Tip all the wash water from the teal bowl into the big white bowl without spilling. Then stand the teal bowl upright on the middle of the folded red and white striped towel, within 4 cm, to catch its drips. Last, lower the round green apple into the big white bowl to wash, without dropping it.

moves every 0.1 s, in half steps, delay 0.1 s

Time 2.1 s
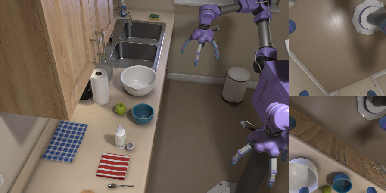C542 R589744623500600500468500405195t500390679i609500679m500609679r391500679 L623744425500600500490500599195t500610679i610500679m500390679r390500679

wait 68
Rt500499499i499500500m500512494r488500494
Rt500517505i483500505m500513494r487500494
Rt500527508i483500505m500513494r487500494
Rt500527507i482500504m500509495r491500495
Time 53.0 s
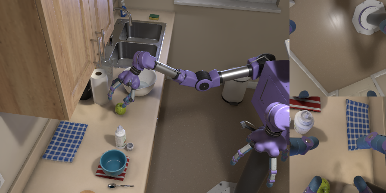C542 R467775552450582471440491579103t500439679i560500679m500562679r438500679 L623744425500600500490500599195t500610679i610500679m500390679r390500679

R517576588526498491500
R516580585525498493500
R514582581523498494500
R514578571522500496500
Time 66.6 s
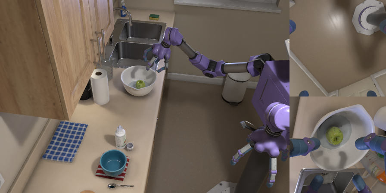C542 R517778638459591509424461552096t500442679i557500679m500558679r442500679 L623744425500600500490500599195t500610679i610500679m500390679r390500679

hold
hold
hold
hold
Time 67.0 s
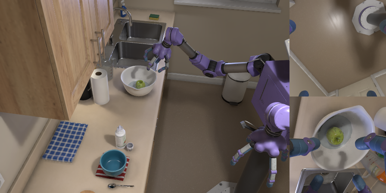C542 R518778638460591509424461552096t500442679i557500679m500558679r442500679 L623744425500600500490500599195t500610679i610500679m500390679r390500679

hold
hold
hold
hold
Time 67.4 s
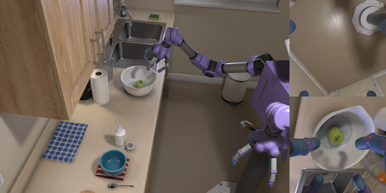C542 R518778638460591508424461552096t500442679i557500679m500558679r442500679 L623744425500600500490500599195t500610679i610500679m500390679r390500679

hold
hold
hold
hold
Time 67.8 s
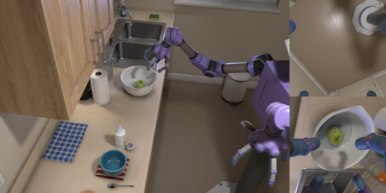C542 R518778638460591508424461552096t500442679i557500679m500558679r442500679 L623744425500600500490500599195t500610679i610500679m500390679r390500679

hold
hold
hold
hold
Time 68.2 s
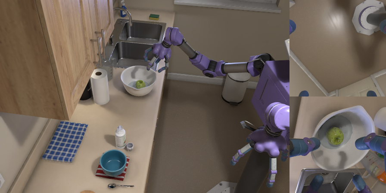C542 R518778638460591508424461552096t500442679i557500679m500558679r442500679 L623744425500600500490500599195t500610679i610500679m500390679r390500679

hold
hold
hold
hold
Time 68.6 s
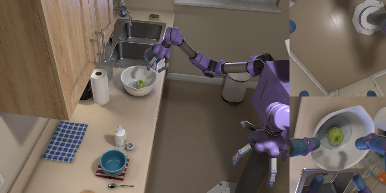C542 R518778638460591508424461552096t500442679i557500679m500558679r442500679 L623744425500600500490500599195t500610679i610500679m500390679r390500679

hold
hold
hold
hold
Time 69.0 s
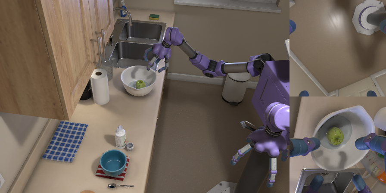C542 R518778638460591508424461552096t500442679i557500679m500558679r442500679 L623744425500600500490500599195t500610679i610500679m500390679r390500679

hold
hold
hold
hold
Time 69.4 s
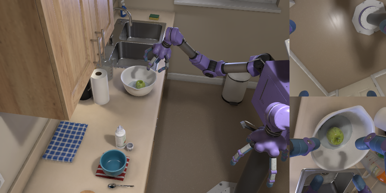C542 R518778638460591508424461552096t500442679i557500679m500558679r442500679 L623744425500600500490500599195t500610679i610500679m500390679r390500679

hold
hold
hold
hold
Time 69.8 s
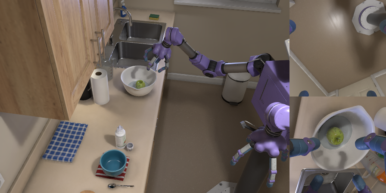C542 R518778638460591508424461552096t500442679i557500679m500558679r442500679 L623744425500600500490500599195t500610679i610500679m500390679r390500679

hold
hold
hold
hold
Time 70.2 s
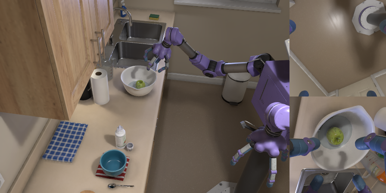C542 R518778638460591508424461552096t500442679i557500679m500558679r442500679 L623744425500600500490500599195t500610679i610500679m500390679r390500679

hold
hold
hold
hold
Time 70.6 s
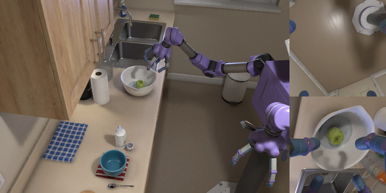C542 R518778638460591508424461552096t500442679i557500679m500558679r442500679 L623744425500600500490500599195t500610679i610500679m500390679r390500679

hold
hold
hold
hold
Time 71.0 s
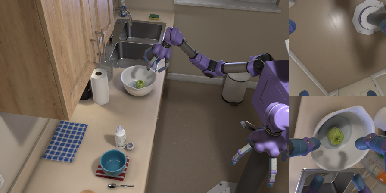C542 R518778638460591508424461552096t500442679i557500679m500558679r442500679 L623744425500600500490500599195t500610679i610500679m500390679r390500679

hold
hold
hold
hold
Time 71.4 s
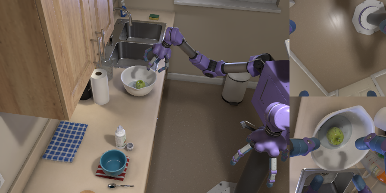C542 R518778638460591508424461552096t500442679i557500679m500558679r442500679 L623744425500600500490500599195t500610679i610500679m500390679r390500679

hold
hold
hold
hold
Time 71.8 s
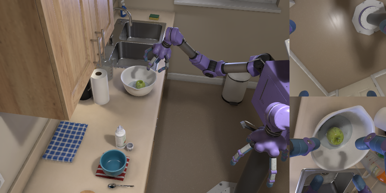C542 R518778638460591508424461552096t500442679i557500679m500558679r442500679 L623744425500600500490500599195t500610679i610500679m500390679r390500679

done
